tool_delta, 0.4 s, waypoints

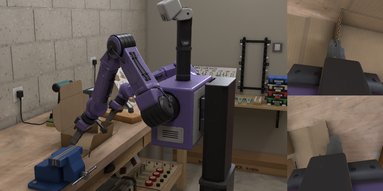R -201 579 1961, -54 84 -2, 34 23 91, 0. L -319 562 1592, -54 82 18, 31 0 95, 2. Base. Camera 1487, 0 22 98, 100 0 0

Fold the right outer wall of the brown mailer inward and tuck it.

R523452462529500517500 L496502506499497501498
